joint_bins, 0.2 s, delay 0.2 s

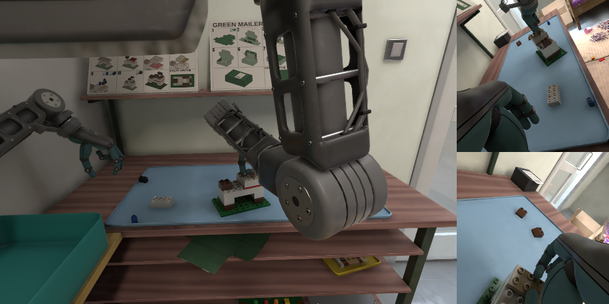R joints -15 11 -17 118 -32 -98 87, 373 -282 94, 3 0 -100, 30 -95 1, 8, tips 18 31 104, 19 64 106, 6 45 63, -10 43 56. L joints -9 8 -1 116 42 -90 -62, 383 164 127, 0 0 -100, -30 95 0, 43, tips 15 -18 124, 24 -76 125, 7 -76 125, -10 -40 66. Torso joints 479. Base. Camera -257 -168 399, 94 -5 -34, -7 -100 -3

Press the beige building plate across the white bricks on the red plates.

131 128 129 134 128 121 123 25 128 128 128 128 129 128 128 128 128 128 128 128 128 128 128 128 128 128 128 114 128 128 128 128 128 128 128 128 128 128 128 128 128 128 128 128
